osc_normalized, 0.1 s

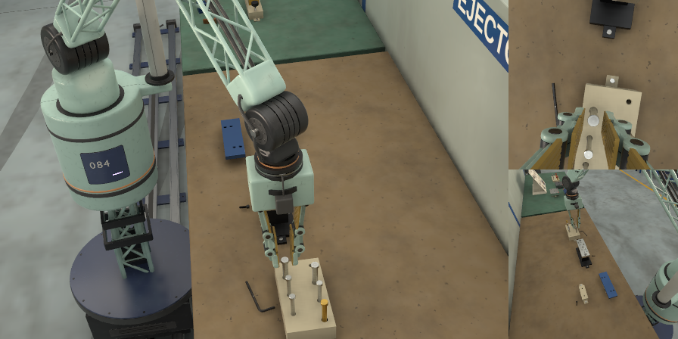R 782 365 976, -1 0 -100, 14 99 0, 27. Base. Camera 1678 143 1944, -77 15 -62, 25 97 -7

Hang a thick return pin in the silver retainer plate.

[0.000, 0.000, 0.000, 0.000, 0.000, 0.000, 0.70, 0.000, 0.000, 0.000]
